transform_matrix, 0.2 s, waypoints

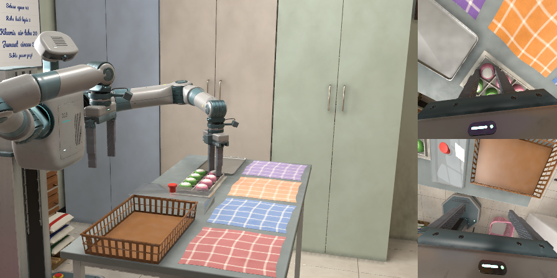R 403 -333 201, 0 0 -100, 0 -100 0, 128. L 659 178 33, 0 0 -100, 67 -75 0, 46. Base. Camera 1005 -1646 569, -20 96 -21, 98 20 2
right matrix: 1.000 0.000 -0.003 0.403 0.000 -1.000 0.001 -0.333 -0.003 -0.001 -1.000 0.201; gripper: 0.128
left matrix: 0.746 0.666 -0.003 0.659 0.666 -0.746 0.000 0.178 -0.002 -0.002 -1.000 0.033; gripper: 0.046
base: 0.000 0.000 0.000

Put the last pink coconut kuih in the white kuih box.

right matrix: 1.000 0.001 -0.002 0.403 0.001 -1.000 0.000 -0.333 -0.002 0.000 -1.000 0.201
left gripper: 0.062
